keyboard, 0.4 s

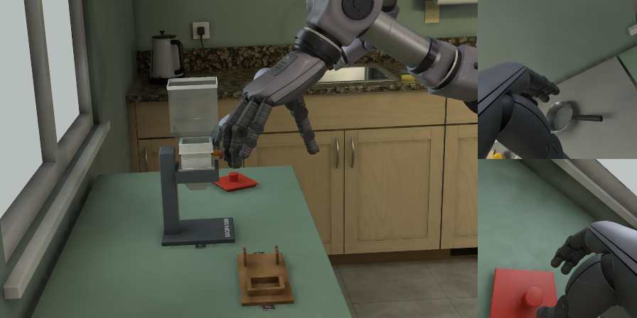R -38 565 2021, 0 100 0, -100 0 4, 52, tips 15 13 124, 24 80 125, 5 81 125, -11 40 66, -27 38 59. L 35 271 975, 0 100 0, 96 0 29, 96, tips 15 12 123, 26 -105 124, 5 -106 125, -16 -106 122, -40 -102 103. Base. Camera 660, -1 28 96, 100 4 0

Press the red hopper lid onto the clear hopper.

R> f9
